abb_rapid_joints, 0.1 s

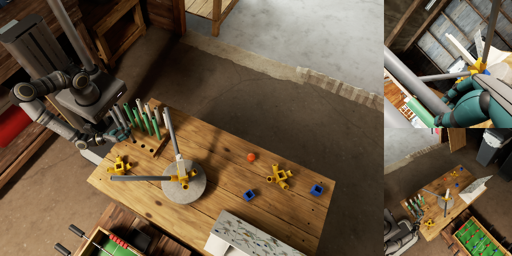R joints -82 -59 -128 123 -114 -57 114, 424 -83 920, 26 97 5, 97 -26 4, 15, tips 11 27 106, 19 54 106, 3 54 108. Torso joints 477. Base. Camera 1018 -410 1918, -28 42 -87, 86 51 -3
MoveAbsJ [-81.8,-59.4,-128.3,122.7,-114.3,-56.6,113.9], vmax, fine, tool0;
g_MoveTo 15.1;
Set_thumb [10.6,26.6,106.4];
Set_index [18.9,54.5,106.2];
Set_middle [3.3,54.2,107.7];
Set_torso [477.1];
Set_base [0.0,0.0,0.0];

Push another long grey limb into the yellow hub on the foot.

MoveAbsJ [-75.2,-54.0,-119.7,126.1,-108.3,-55.9,109.1], vmax, fine, tool0;
g_MoveTo 0.3;
Set_thumb [14.3,51.2,98.2];
Set_index [17.7,42.8,103.1];
Set_middle [3.8,43.9,104.2];
Set_base [0.0,-0.2,0.0];
